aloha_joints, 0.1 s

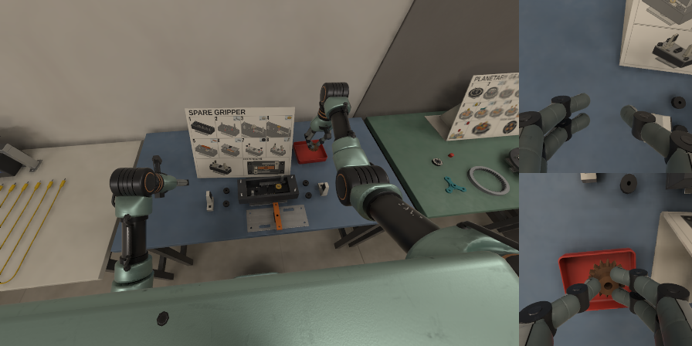R joints 46 7 56 5 -102 -94, 638 -297 928, 0 1 -100, 0 100 1, 10, tips 0 -13 144, 12 13 146, -12 14 146. L joints -3 8 125 6 -93 94, 484 258 947, 48 0 -88, 0 -100 0, 31, tips 0 24 145, 12 -24 146, -12 -24 146. Torso joints 781. Base. Camera 128 -9 1529, 54 -5 -84, -10 -100 0
[-0.048, 0.134, 2.186, 0.113, -1.632, 1.647, 0.25, 0.000, 0.024, 0.145, 0.012, -0.024, 0.146, -0.012, -0.024, 0.146, 0.797, 0.114, 0.982, 0.087, -1.780, -1.633, 0.08, 0.000, -0.013, 0.144, 0.012, 0.013, 0.146, -0.012, 0.014, 0.146, 0.781, 0.000, 0.000, 0.000]

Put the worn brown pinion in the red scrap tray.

[-0.058, 0.143, 2.198, 0.121, -1.631, 1.655, 0.25, 0.000, 0.024, 0.145, 0.012, -0.024, 0.146, -0.012, -0.024, 0.146, 0.783, 0.114, 1.015, 0.087, -1.795, -1.630, 0.00, 0.000, 0.005, 0.135, 0.012, -0.003, 0.139, -0.012, -0.001, 0.140, 0.781, 0.026, -0.013, 0.000]
